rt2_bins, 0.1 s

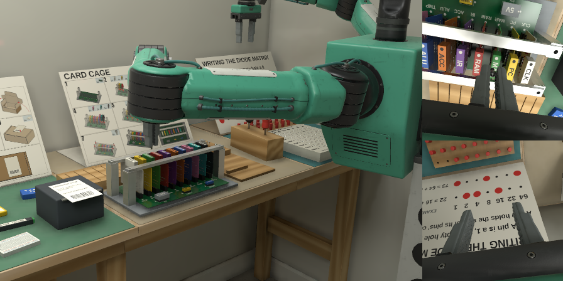R 683 -362 347, 0 0 -100, 21 98 0, 50. L 525 325 150, 0 0 -100, 21 98 0, 8. Base. Camera -333 1298 549, 54 -79 -29, -82 -58 3

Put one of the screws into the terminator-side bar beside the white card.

0 128 128 128 128 128 128 138 126 145 128 128 128 128 255 128 128 128
